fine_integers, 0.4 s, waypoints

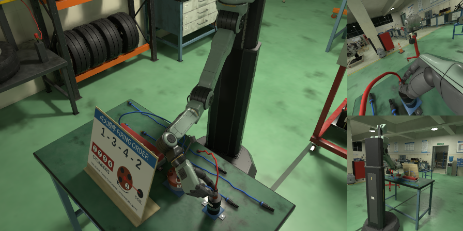R 771 202 940, -30 72 -62, 93 37 -2, 2, tips 21 41 148, 23 72 151, 8 54 76, -14 52 67. Base. Camera 1470 389 1920, -68 -35 -64, -45 90 -1
77139,20164,93951,-13063,-19165,-6057,246,2135,4127,14828,2303,7157,15088,835,5410,7592,-1426,5222,6701,0,0,0

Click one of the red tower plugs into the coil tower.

77165,20205,93943,-13064,-19180,-6044,511,2113,3906,14753,2117,7270,15043,834,5408,7603,-1429,5230,6703,1,0,1
